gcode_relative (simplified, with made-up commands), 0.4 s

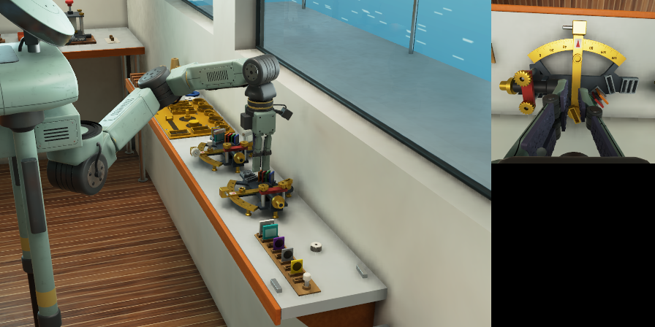R 666 -103 112, 0 1 -100, 6 100 1, 14. Base. Camera -29 -1547 776, 38 84 -38, 91 -41 1

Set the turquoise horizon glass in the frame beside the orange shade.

G91 G1 X-29.2 Y-45.5 Z0.0 A-0.4 B-0.2 C-41.9 S14.0
